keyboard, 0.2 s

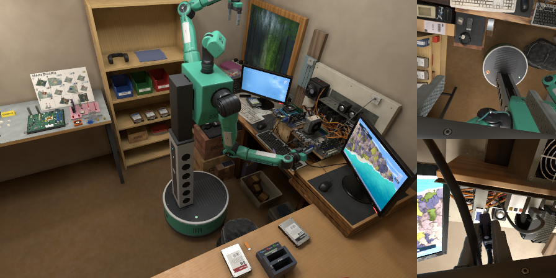R 727 1097 1266, 85 -12 52, -45 35 82, 13. L 194 482 1865, 0 100 0, 43 0 -90, 110. Base. Camera 2068, 3 64 77, 100 -5 0

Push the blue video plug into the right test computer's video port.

R> d5 r2 w1 i8 x13
